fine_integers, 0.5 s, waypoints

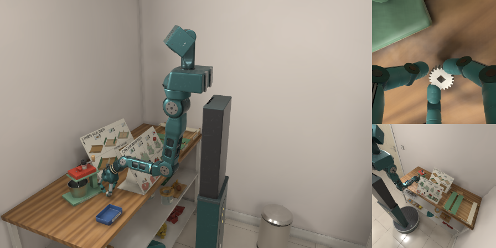R 507 1 874, 24 6 -97, -94 -22 -24, 25, tips 0 -16 149, 19 11 152, -21 12 152. Base. Camera -343 1187 1861, 28 -89 -37, -95 -31 2
50658,73,87415,-23074,18222,-2255,2533,0,-1646,14945,1909,1102,15152,-2112,1220,15186,0,0,0

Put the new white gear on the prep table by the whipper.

50589,88,86059,-23066,18209,-2291,4256,0,-3001,15247,2631,1544,15245,-2627,1528,15276,3,0,0
